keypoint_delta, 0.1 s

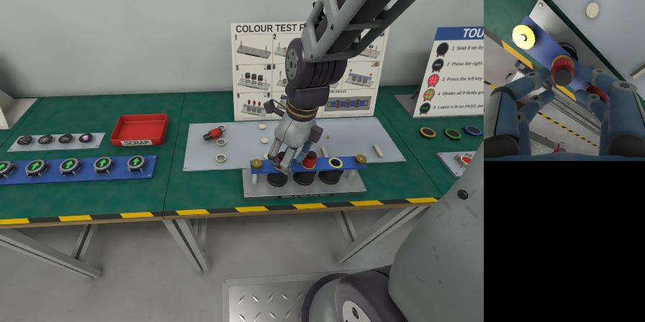R 117 424 348, 0 100 0, 69 0 72, 35, tips 18 -26 146, 18 25 146, -18 23 146, -18 -23 146. Base. Head -4 51. Camera 546, 0 78 63, 100 0 0

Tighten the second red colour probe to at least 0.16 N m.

R504500508526500491474500509t500501501i500500501m500502501r500499500 B500500500
